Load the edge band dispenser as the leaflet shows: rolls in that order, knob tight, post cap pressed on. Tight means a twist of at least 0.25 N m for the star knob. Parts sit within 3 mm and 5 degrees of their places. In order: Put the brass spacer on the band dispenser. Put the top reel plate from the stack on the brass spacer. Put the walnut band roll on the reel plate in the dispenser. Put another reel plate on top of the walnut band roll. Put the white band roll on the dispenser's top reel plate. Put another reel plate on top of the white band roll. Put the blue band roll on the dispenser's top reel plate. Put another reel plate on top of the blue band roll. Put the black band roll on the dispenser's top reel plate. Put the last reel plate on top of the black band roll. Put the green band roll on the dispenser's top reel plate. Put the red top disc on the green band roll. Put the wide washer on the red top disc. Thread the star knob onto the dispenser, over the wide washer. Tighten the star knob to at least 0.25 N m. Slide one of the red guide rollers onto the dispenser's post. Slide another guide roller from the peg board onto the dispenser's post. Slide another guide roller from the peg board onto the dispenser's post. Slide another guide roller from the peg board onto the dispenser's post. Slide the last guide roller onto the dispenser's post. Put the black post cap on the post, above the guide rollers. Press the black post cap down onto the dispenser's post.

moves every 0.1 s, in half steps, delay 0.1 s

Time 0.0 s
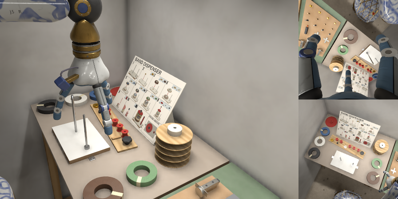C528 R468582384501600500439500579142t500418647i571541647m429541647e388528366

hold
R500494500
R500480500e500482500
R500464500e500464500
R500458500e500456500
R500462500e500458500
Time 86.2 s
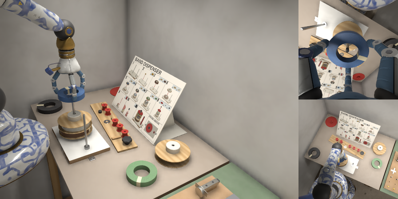C528 R423617484500600500454500589101t500440647i550529647m450529647e373516432

R503544503
R502556500
R500564500
R500562500
R500550500500500498500
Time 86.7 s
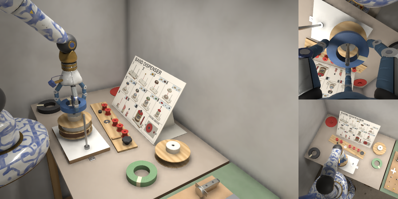C528 R424632485500600498453502588101t500440647i550529647m450529647e381517438

R500538498
R499528498
R500522500t500510500i487492500m513492500
R500512500t500503500i496497500m504497500
R500502500t500499500i501500500m499500500
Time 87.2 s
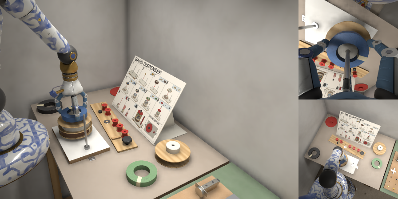C528 R424641485501600499454502589102t500440647i551529647m450529647e387518443

R500496500t500499500i501501500m499501500
Rt500498500i501501500m499501500
R500496500t500498500i502501500m498501500
Rt500495500i505503500m495503500
Rt500493500i508505500m492505500
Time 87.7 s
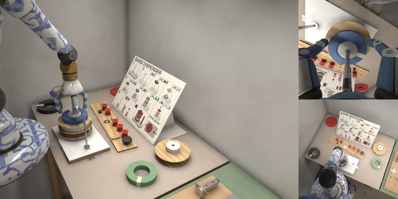C528 R424640485501600499454502589107t500437646i553530647m447530647e387518443

Ri506504500
Rt500497500
hold
R500496500
R500482500
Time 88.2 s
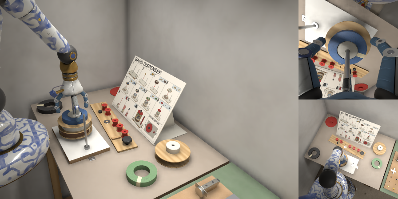C528 R424640485501600499453502589122t500431647i559534647m440534647e387518443

R500466500
R498446500
R500426500
R500408500
R504402499t500504500i498499500m502499500
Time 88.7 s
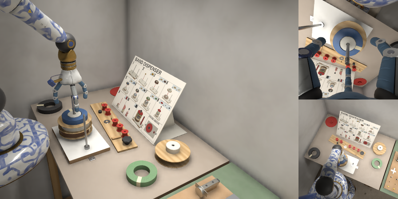C528 R424626485502600499453502588122t500431647i559534647m440535647e379517437

R525416490t500510500i493496500m507496500
R553440480t500513500i490494500m510494500
R575478474500498502500i490494500m510494500
R588512469i490494500m510494500
R591528466t500503500i490494500m510494500
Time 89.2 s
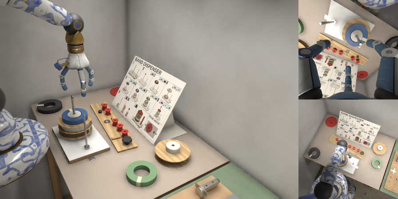C528 R436611480501600499453501588098t500443647i549528647m450529647e376516433

R591530466500502500500t500504500i490494500m510494500
R595532467t500506500i496498500m504498500
R604536467500502498500t500508500i496498500m504498500
R608538466t500508500i497499500m503498500
R610540464500502498500t500501500i496498500m504498500
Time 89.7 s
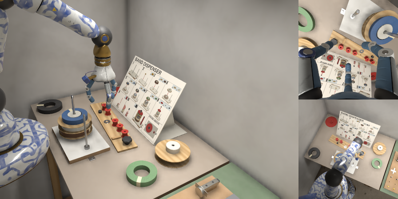C528 R462620472499600499454500589079t500451647i540523647m460523647e394520440

R610542464t500505499i489494498m511494498
R610544464500502498500t500501500i499499500m501500500
R610542464t500507500i494497499m506496499
R610542464501502496500t500501501i505503501m496502501
R605542467501502496500
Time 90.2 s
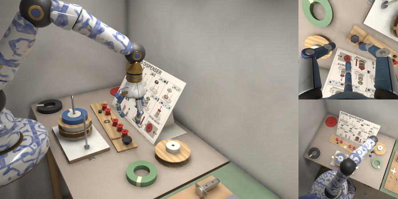C528 R495632461499600500455500589064t500458646i533519646m467519646e424535443

R600540472t500499500
R597540477500502498500i502501500
R593540483
R588538486
R579534489
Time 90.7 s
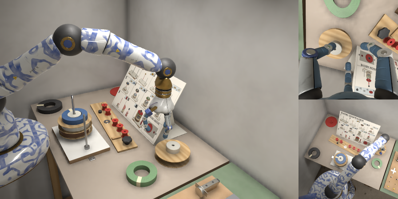C528 R518642456499600500456499590070t500457647i537522647m463521647e440552442

R562528493
R542522496
R521512499
hold
R502498500
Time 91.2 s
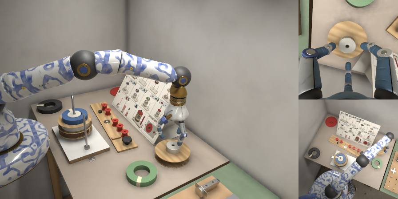C528 R530647454499600500456500590070t500457647i537522647m463521647e450572441

hold
hold
R500514498m501500500
R501528496t500504499i495497499m505497499
R501538496t500502500i499499500m501499500
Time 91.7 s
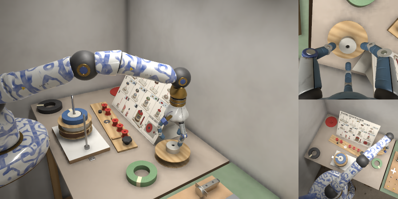C528 R530649454500600500456500590070t500457647i537522647m463521647e450572441

R500538498t500504499i495497499m505497499
R499532498t500501500i499499500m501499500
R500524500t500504500i496498500m504498500
R500512500i497498501m504498501
Rt500504501i497498501
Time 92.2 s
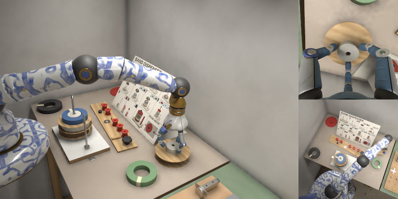C528 R530658454500600500457500590060t500462646i533519646m468518646e452576441

Rt500504500i496498500m504498500
Rt500504501i495497500m505497500
Rt500501500i497498499m503498499
Rt500505498i492495497m508495497
Rt500510497i487492495m513492495
Rt500512496i485492495m515492494
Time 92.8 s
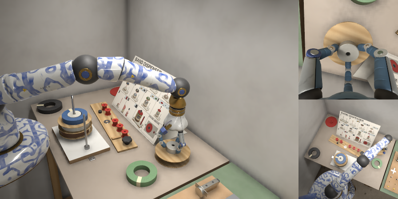C528 R530658454500600500457500590053t500464647i530517647m471516647e452576441

hold
hold
R500482500
R498464500m514492495
R494448499
R484440498500498500500
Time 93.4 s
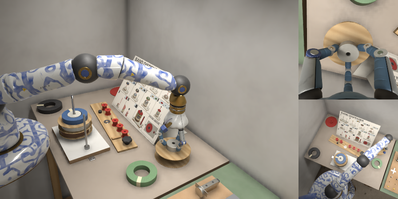C528 R530654454500600500457500590052t500466646i530517646m472516646e451574441

R457436497
R430438499500498502500
R412444504500498502500
R406452511
R403454523501498502500
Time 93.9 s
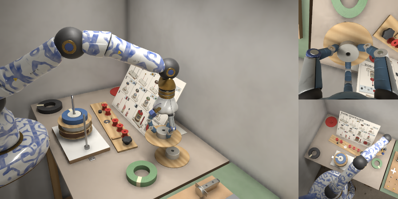C528 R517638453501600500455500589052t500466646i530517646m472516646e440551440

R403456533
R403458539
R404460544
R405460542499502504500
R403460539
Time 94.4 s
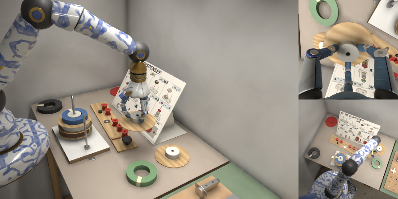C528 R491627462501600501454500589052t500466646i530517646m472516646e418531441

R402460537
R402458537
R404458537501500504500
R405460540
R405464540
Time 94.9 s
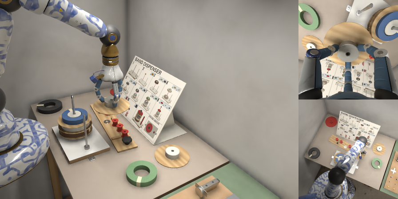C528 R465616471500600501455499589052t500466646i530517646m472516646e397520439

R404468537
R405478533500500502500
R405488531
R411498527500498500500
R420504523500496500500
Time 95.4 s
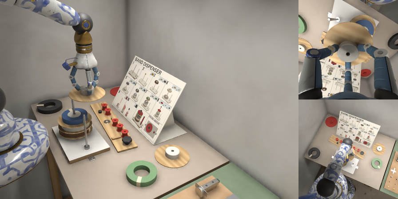C528 R439609481500600501455499589052t500466646i530517646m472516646e378516434

R438506517
R458506512500498502500
R478504505
hold
Rm515493495
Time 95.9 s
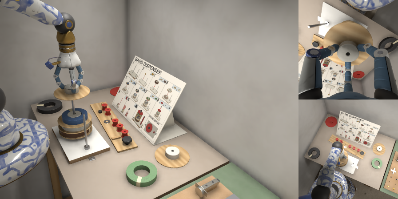C528 R424611484500600500453500588052t500466646i530517646m472516646e371516431

hold
hold
R500508502498500500500
R501516504
R501516502
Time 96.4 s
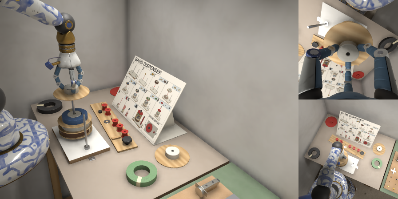C528 R424611484500600500453500588052t500466646i530517646m472516646e371516431

R500514500
R500514498
R500512500
R500506500
R500502500
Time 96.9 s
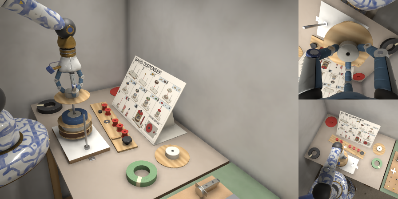C528 R424616485500600499453500588052t500466646i530517646m472516646e373516433

hold
hold
R500508500
R500520500
R500534500
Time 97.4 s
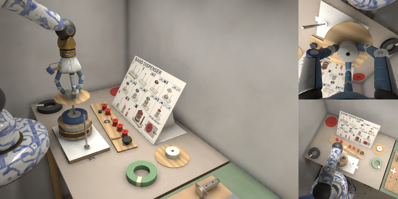C528 R424617485500600500453500588052t500466646i530517646m472517646e374516433

R500542500
R500548500
R500550500
R502548500
R500542500
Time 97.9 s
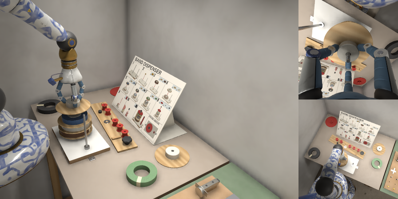C528 R424629485500600499453500588052t500466646i530517646m472517646e380517437

R500532500
R500522500t500508498i488495497m510494497
Rt500503499i496498499m504498499
Rt500499500i501500500m499500500
R500498500498500500500t500499500i501501500m499501500
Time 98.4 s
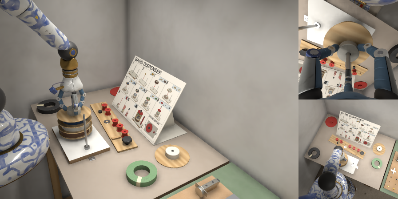C528 R424636485500600500453500588052t500465646i531517647m472517646e385518440

Rt500498500i502501500m499501500
R500496500t500498500i502501500m498501500
Rt500494500i505503500m494504500
Rt500494500i505503500m493504500
Ri504503500
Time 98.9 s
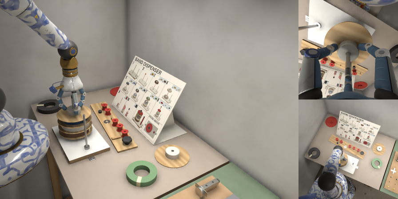C528 R424636485500600499453501588062t500460646i535519647m467519647e384518440

hold
hold
R500482500m499500500
R500462500
R500442500
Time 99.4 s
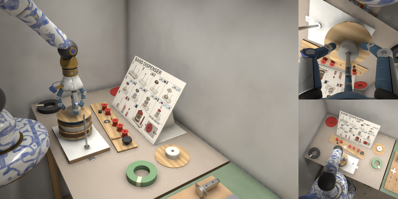C528 R424634485500600499453501588070t500457646i537521647m463522647e383517439

R500424502t500497500i502502500m497501500
R497406503500500500500t500491500i507504500m492504500
R490402508t500486500i512507500m488507500
R463442532500504500500t500483500i515509500m485509500
R440492555498506500500t500482500i516509500m484510500
